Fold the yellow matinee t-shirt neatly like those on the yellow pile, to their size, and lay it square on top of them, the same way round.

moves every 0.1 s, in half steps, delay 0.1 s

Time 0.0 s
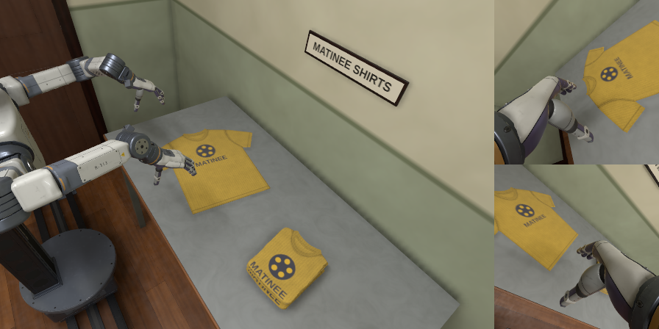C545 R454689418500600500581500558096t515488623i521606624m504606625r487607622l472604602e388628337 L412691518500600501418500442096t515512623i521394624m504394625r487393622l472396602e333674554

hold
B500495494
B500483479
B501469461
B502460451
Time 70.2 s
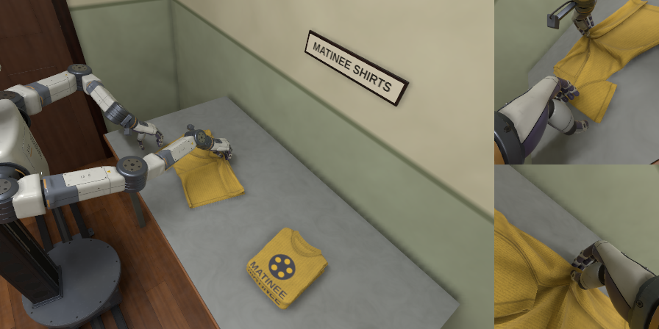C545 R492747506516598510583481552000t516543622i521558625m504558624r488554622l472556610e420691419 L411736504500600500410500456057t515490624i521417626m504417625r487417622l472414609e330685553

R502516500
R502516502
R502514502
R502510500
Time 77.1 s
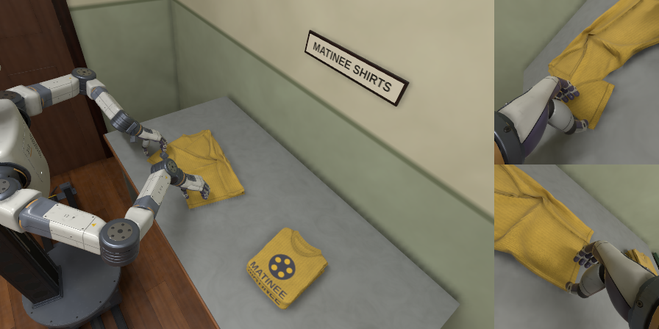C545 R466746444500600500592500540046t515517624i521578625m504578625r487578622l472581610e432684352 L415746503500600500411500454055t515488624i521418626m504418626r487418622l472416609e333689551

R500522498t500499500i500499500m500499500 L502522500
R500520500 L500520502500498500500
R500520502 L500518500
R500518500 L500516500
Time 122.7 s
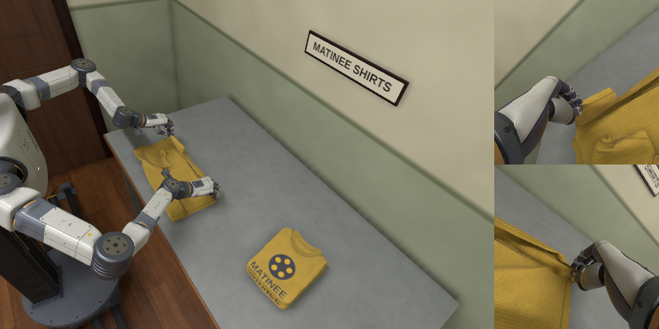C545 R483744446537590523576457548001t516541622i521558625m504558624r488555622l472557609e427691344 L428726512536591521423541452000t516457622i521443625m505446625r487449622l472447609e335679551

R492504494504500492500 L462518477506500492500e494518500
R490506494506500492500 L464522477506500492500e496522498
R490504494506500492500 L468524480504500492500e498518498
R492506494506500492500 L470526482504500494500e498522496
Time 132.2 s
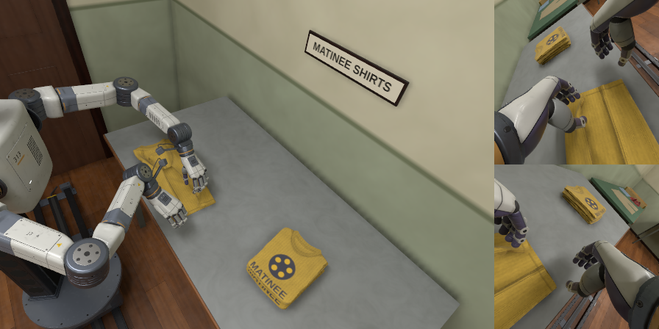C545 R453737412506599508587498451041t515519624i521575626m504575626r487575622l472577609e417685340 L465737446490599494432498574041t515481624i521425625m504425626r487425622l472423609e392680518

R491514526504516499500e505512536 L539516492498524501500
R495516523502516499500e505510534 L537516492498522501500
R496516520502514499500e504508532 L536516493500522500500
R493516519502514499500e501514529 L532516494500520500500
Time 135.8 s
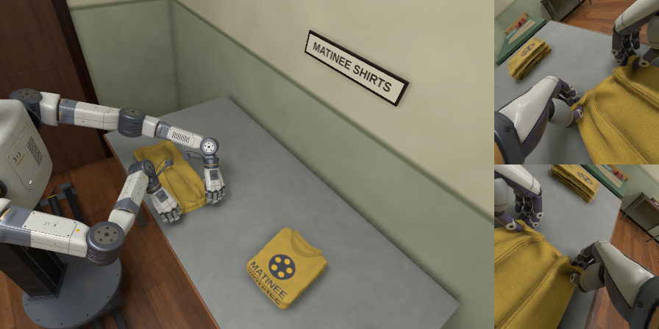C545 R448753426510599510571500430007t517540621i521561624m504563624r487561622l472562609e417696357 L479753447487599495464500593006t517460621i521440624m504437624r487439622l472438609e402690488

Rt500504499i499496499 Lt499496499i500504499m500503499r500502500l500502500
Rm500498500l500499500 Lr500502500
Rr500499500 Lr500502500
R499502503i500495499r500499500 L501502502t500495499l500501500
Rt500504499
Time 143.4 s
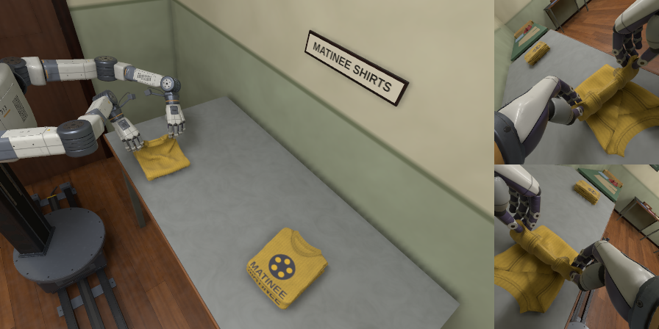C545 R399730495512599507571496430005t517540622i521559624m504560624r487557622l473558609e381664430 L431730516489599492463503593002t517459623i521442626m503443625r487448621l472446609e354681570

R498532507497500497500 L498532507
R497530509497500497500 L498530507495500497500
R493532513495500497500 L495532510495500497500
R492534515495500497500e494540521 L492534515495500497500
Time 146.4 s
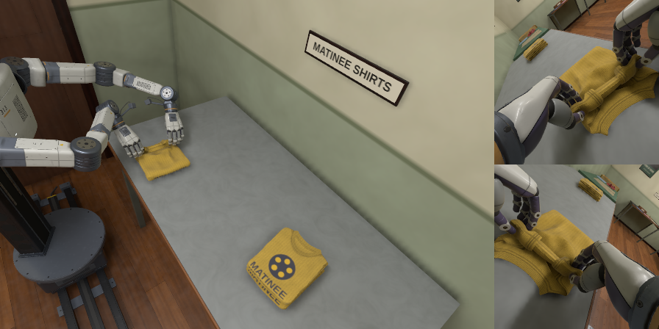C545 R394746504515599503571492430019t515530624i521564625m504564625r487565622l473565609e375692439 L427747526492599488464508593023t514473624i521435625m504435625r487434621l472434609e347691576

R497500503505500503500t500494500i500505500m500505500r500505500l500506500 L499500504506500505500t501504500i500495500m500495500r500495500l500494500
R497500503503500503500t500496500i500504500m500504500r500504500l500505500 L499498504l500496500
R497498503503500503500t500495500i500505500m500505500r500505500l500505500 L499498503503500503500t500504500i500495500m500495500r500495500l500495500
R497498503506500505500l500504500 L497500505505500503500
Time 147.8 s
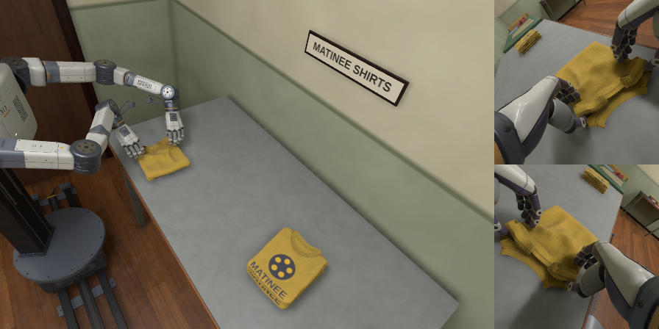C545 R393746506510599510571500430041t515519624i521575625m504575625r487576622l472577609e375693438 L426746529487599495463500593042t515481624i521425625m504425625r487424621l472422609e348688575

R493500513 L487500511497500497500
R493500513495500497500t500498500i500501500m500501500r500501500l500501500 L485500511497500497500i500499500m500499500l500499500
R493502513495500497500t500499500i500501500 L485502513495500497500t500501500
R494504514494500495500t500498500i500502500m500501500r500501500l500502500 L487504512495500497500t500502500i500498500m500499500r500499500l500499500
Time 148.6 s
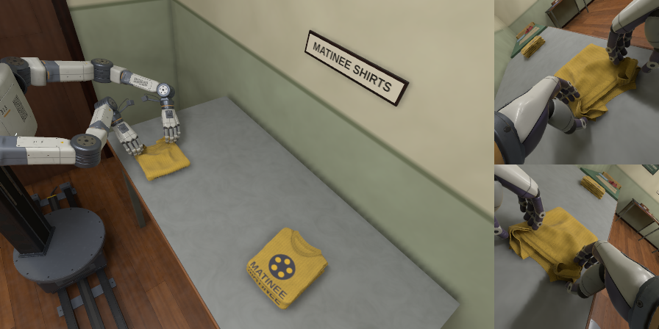C545 R390747511515599503571491430046t515516624i521577625m504577625r487578622l472580609e372693446 L421747533492599488464508593046t515484624i521423625m504423625r487422621l472420609e341691582

R499508503492500496500 L501506502492500496500
R500510500492500496500e495494516 L500510500492500496500
R499512503494500495500e496492514 L498512501492500496500
R499510503494500495500e494496514 L499512503494500495500
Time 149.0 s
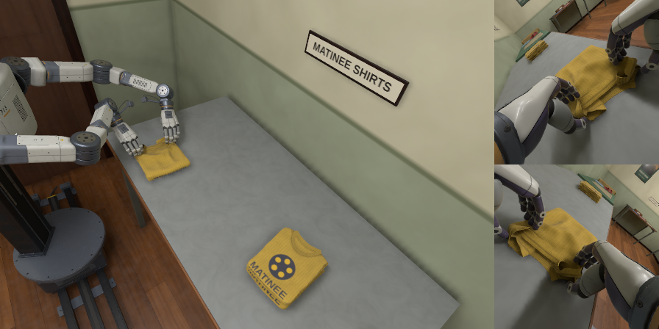C545 R390749511518598498571486431046t515516624i521577625m504578625r487578622l472580609e371692449 L421749533495598483464514592046t515484624i521423625m504422625r487422621l472420609e340694583

R500510500492500496500e493500513 L501512502494500495500
R500510500494500495500e493500513 L500512500494500495500
R500512500495500497500 L500512500494500495500
R498510501497500497500 L500508500495500497500
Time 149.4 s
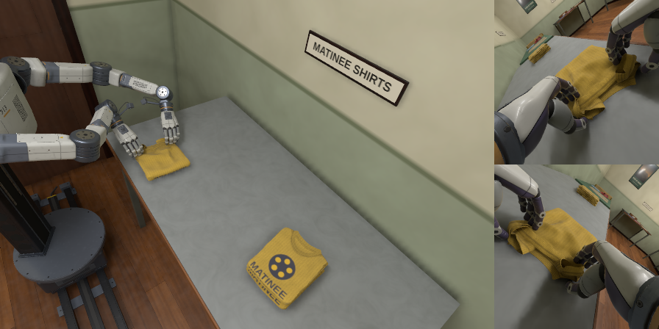C545 R390751511520598494570481431046t515516624i521577625m504578625r487578622l472580609e370692452 L421751533498598479464519591046t515484624i521423625m504422625r487422621l472420609e338696583

R500506500497500499500 L498506501
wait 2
Rt500499500
Rr500497500l500497500 Lt500498500i500502500m500502500r500502500l500502500
Rt500504500i500498500m500499500r500494500l500494500 L502502499t500495500m500501500r500505500l500505500
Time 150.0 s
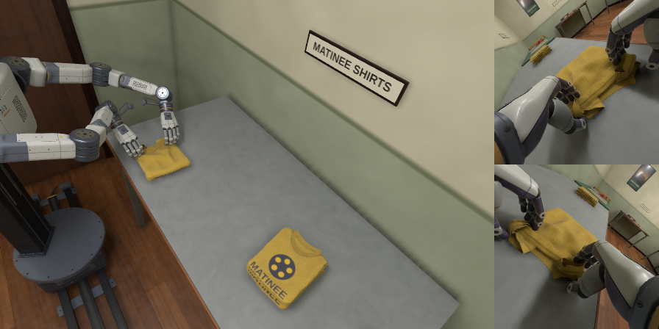C545 R390752511521597493570480432046t515517624i521577625m504578625r487578622l472580609e369692452 L421752533498597478464520591046t515484624i521423625m504422625r487422621l472420609e338696583

R503504497497500499500t501509499i500495499m500497499 L503502497499500498500t501489499i500505500m500503500
R505504496t501513498i500493499m500496499 L503502495497500499500t501485498i500507499m500504499r500504500l500504500
R505504496497500499500t501510499r500498500l500498500 L503502495497500499500t501487498i500507499m500505499r500503500l500503500
R503502497497500499500t500509499i500495500m500496500r500497500l500497500 L501502496497500499500t500491498i500506499m500505499r500505500l500504500
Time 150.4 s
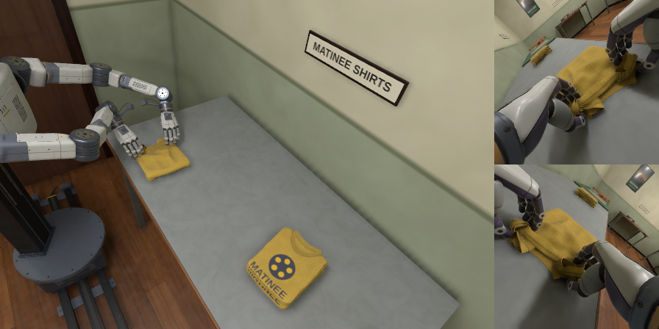C545 R391752510522597492570479432032t516526623i521572624m504575624r487572622l472574609e369693452 L421752532499597477465521591030t516472623i521429625m504426625r487427621l472426609e338697582

R501502497t500507499i500495500m500496500r500496500l500496500 L501502496497500499500t500494499i500505500m500505500r500505500l500505500
R503502497497500499500t500507499i500494500m500495500r500496500l500496500 L501502496497500499500t500496499i500504500m500504500r500504500
R503502497t500506499i500495499m500495500r500496500l500496500e503492501 L503502495t500496500i500504500m500504500r500504500l500504500
R503500497499500498500t500505499i500495499m500495500r500496500l500496500 L503502497497500499500t500496500i500504500m500504500r500504500l500503500
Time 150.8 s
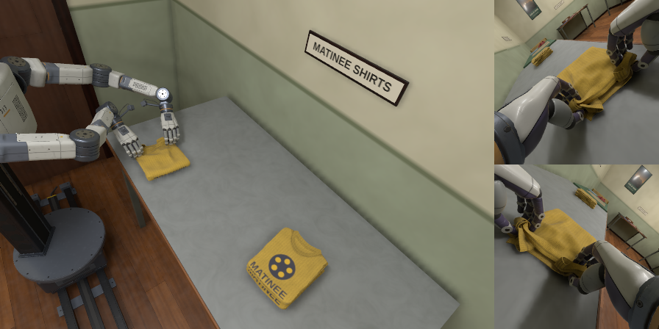C545 R391752510523597490570477432019t516534622i521567625m504570624r487568622l472570610e369692452 L421752531500597475465523591017t516464621i521434624m504431624r487433621l472431609e338698582

R503500497499500498500t500505499i500495499m500496500r500496500l500496500 L503500497i500504500m500504500l500503500
R503502497497500499500m500496500r500497500 L501502497497500499500t500496499i500504499m500504500r500504500l501504500
R503504497497500499500i500497500r500497500l500497500 L501502496t500496499i500504499m500504500r500504500l501504500
R504504499497500499500t500503500i500497500m500497500 L501504496499500498500t500496499i500504499m500504500l500504500
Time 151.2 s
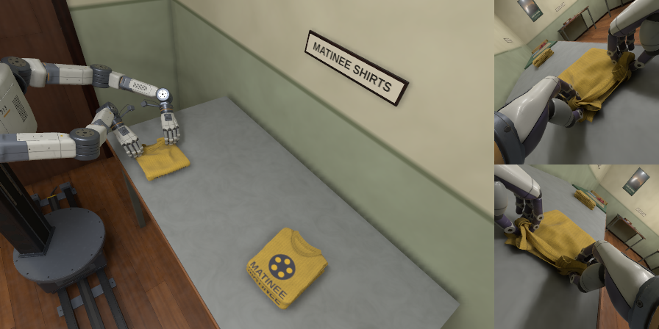C545 R392752509524596489569475432011t517538621i521562624m504566625r487564622l472566610e370691453 L422752530501596473465525590009t516461621i521438624m504435624r487437622l472435609e338699582

R505504496t500504499i500496499m500497499r500497500l500498500 L503502495499500498500r501503500
R503504497497500499500m500497499l501498500 L503504497497500499500t500496499l500502500
R503504497t500505498i500496499m500497499r500497500l501498500 Li500503500m500502500r500502500
Rt499504499m500497500 Lt500496499i500504500r500502500l500502500
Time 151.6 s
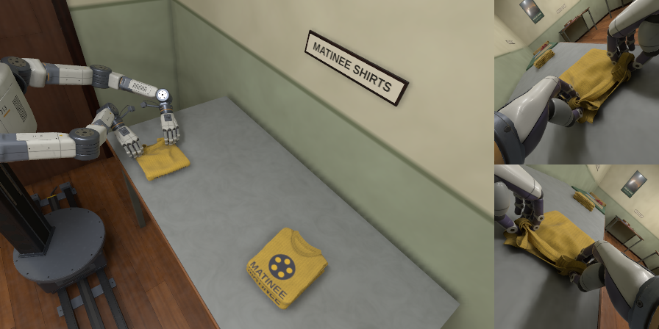C545 R393752508525596487569473433008t517539621i521561624m504564624r487561622l472563610e369691453 L422752529502596472466527590005t517459621i521440624m504438624r488440622l472438609e338699582

Lt500496499m500502499
Rl500499500 Lt500495499i499504499m500503499r500502500
Rt499505498i499496499 Li499504498r500502500l500501500
Rm500497499l500499500 Li499505499m500503500r500502500l500501500
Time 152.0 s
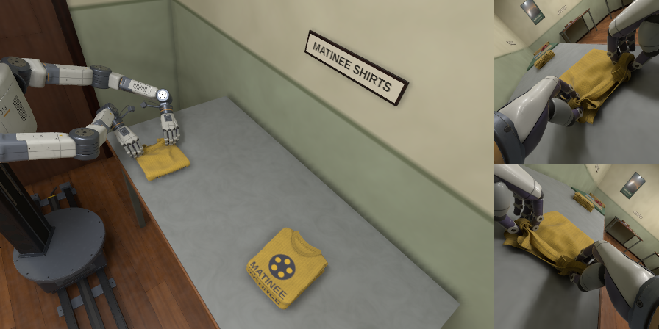C545 R393752508525596487569473433007t517539622i521560624m504563624r487560622l473561609e370691453 L422752529502596472466527590004t517459622i521441624m504440624r487442622l472440609e338699582

Rr500499500 Lt500494498r500502500l500502500
Ri500496499 Li500505499
Rt500505499 Lt500493498i500506498m500503499r500502500
hold
Lr500502499l500501500
Ri500496499r500499499l500499500 Lr500502499
Rt500506498 Lm501503499
Ri500495499
Li500506498
Rm500497500r500499500
hold
Rl500499500
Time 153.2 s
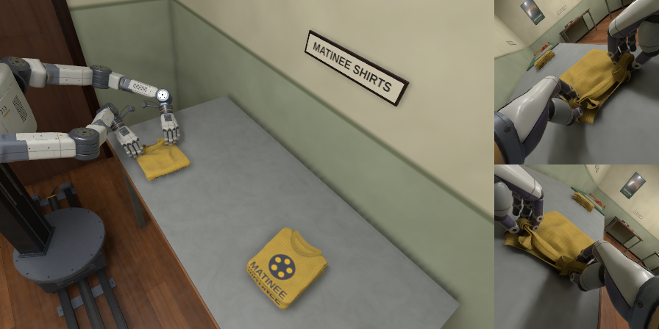C545 R393752508525596487569473433006t517540622i521560625m504562625r487558622l473560609e370691453 L422752529502596472466527590003t517459622i521441625m505441624r487444622l472443609e338699582

Rm500497499r500499500 L501502502
Rt499507498i500495499 L499496503t499499499i500503499m499500500r500498500l500497500
L499492504t498508502i500497501m499496501r500493500l500493500
Rm500497499 L499492504503500503500t498511502i500495501m500494501r500492500l500491500e502484506
Ri500494498m500496499r501498500l500499500 L499494504506500505500t498514502i500492501m500493501r500491500l500492500
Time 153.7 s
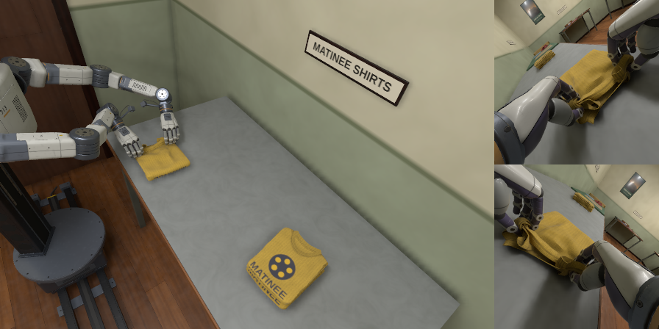C545 R393752508525596487569473433006t517540622i521560625m504562625r487558622l473559609e370691453 L422751530501596473465526590011t516465624i521439625m504438625r487438622l472437609e338698582

R502504499 L499494504506500505500t499509501i500494500l500494500
L499496504506500505500t500507500i500494500m500495500r500495500l500494500
Rt500508497r500499500 L501498504508500504500t500503500i500497500
L499502504508500504500t500504500i500496500m500495500r500495500l500495500
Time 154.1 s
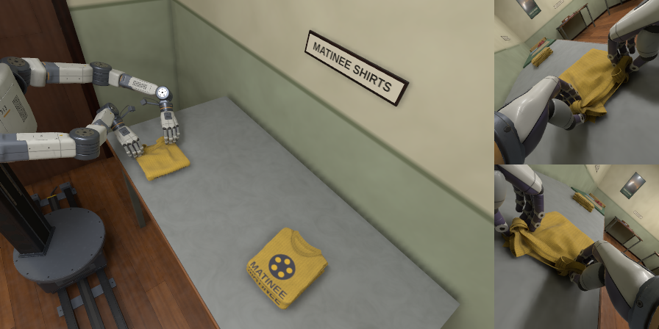C545 R393752508525596487569473433005t517540622i521559625m504561625r488557622l473558609e370691453 L422750531499597478465520591028t515475624i521431626m504432625r487431622l472429609e339695583

L499502503506500505500
L499500504506500505500t500505500i500495500m500495500r500495500l500495500
L499500504506500505500
L499502504505500503500t501505500i500495500m500495500r500496500l500495500
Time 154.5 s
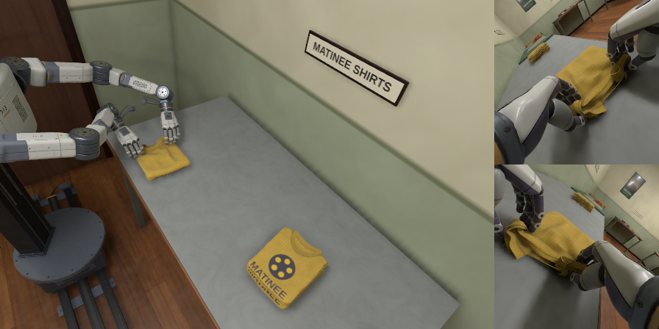C545 R393752508525596487569473433005t517540622i521559625m504561625r488557622l473558609e370691453 L421750532496598482464515592038t514479624i521427626m504427625r487426622l472424609e340694582

L499504504m500497500
L499502504t500505500i500496500m500495500r500495500l501496500
L498502507501500502500m500497500
L499502504500500500500
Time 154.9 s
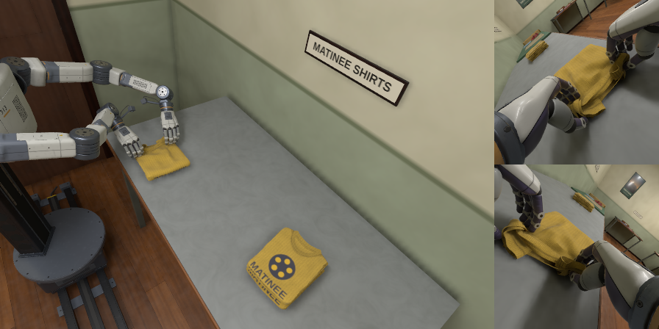C545 R393752508525596487569473433005t517540622i521559625m504561625r488557622l473558609e370691453 L421750533495598483464514592047t515484625i521422626m504422625r487421622l473419610e340694583

L501504502497500497500t500501500l500499500
L501504502492500496500
L499504503490500495500
L499504503489500493500
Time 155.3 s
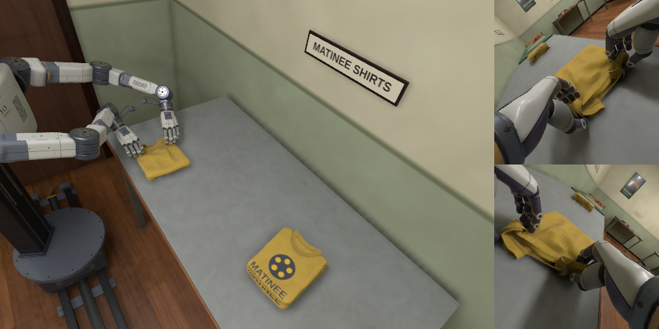C545 R393752508525596487569473433005t517540622i521559625m504561625r488557622l473558609e370691453 L421751533498598479464519591049t515485624i521422626m504421625r487420622l473419610e338695583

L499506503489500493500
L501506502489500493500
L501506502492500494500
L500506500494500495500
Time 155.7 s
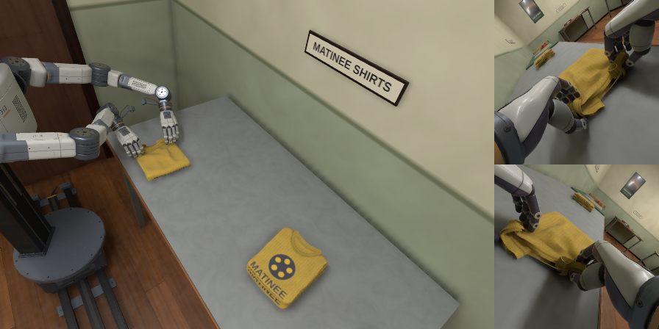C545 R393752508525596487569473433005t517540622i521559625m504561625r488557622l473558609e370691453 L420751534503596472465527590049t516485624i521422626m504421625r487420622l473419610e336698584

hold
hold
L501504497503500503500t499500500
L501502497506500505500
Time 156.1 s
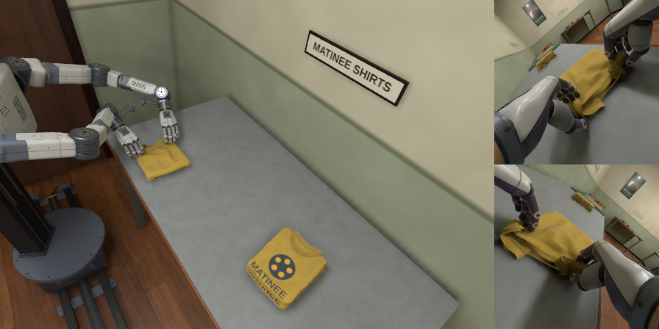C545 R393752508525596487569473433005t517540622i521559625m504561625r488557622l473558609e370691453 L420751534503596472465527590048t515485624i521422626m504421625r487420622l473419610e336698584

L503496497508500506500t499500500
L504490499511500507500
L502490499511500509500
L501492502511500509500
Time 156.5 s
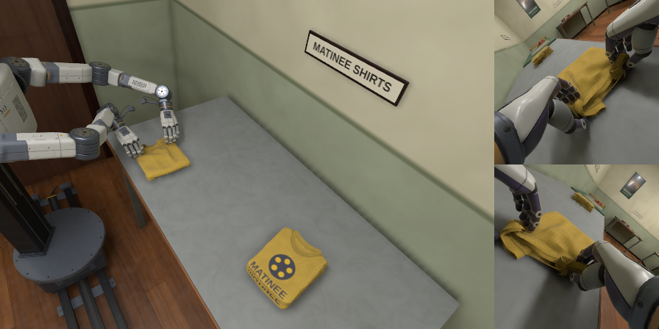C545 R393752508525596487569473433005t517540622i521559625m504561625r488556622l473558609e370691453 L421750533498598479464519591048t515485624i521422626m504421625r487420622l473419610e338695584

L499492504511500507500
L499492509508500506500
L495494512506500505500
L497494516506500505500
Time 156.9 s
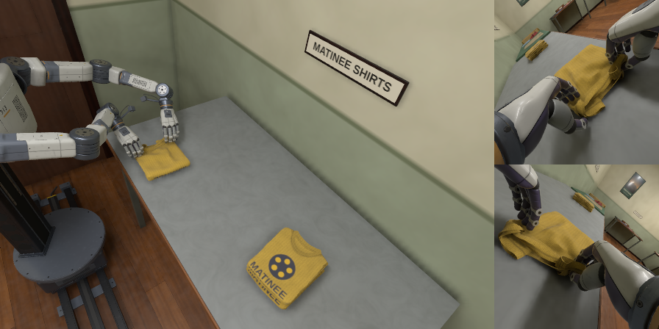C545 R393752508525596487569473433005t517540622i521559625m504561625r488556622l473558609e370691453 L420748535493599485464512592048t515485624i521422626m504421625r487420622l473419610e339693584

L497496516508500504500
L497498516508500504500
L495502516e500486506
L495504516503500503500e499490504
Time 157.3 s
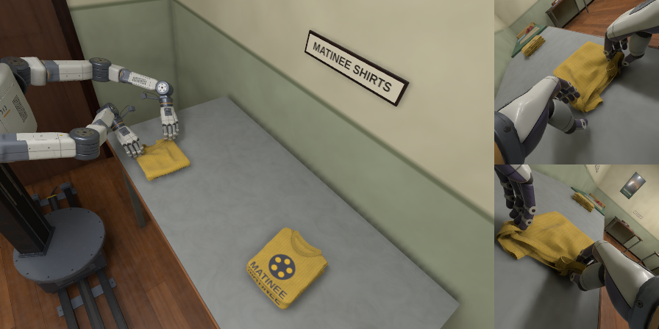C545 R393752508525596487569473433005t517540622i521559625m504561625r488556622l473558609e370691453 L419748539491599489463507593048t515485624i521422626m504421625r487420622l473419610e339690585

L497504516
L496506514503500503500
L496504514
L497502511503500501500
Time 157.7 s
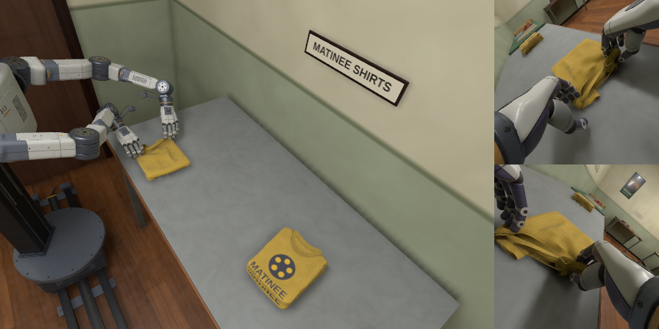C545 R393752508525596487569473433005t517540622i521559625m504561625r488556622l473558609e369691453 L418749542489599491463504593048t515485624i521422626m504421625r487420622l473419610e339690585

L497498509
L498494507
L500490506
L499492504
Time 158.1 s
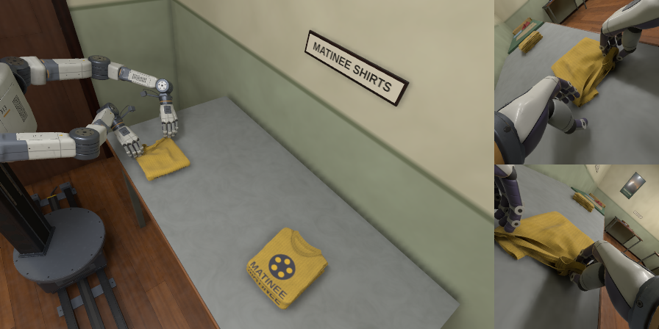C545 R393752508525596487569473433005t517540622i521559625m504561625r488556622l473558609e370691453 L417747544489599492463504593048t515485624i521422626m504421625r487420622l473419610e338689586

L501496502
hold
hold
hold
L500500500
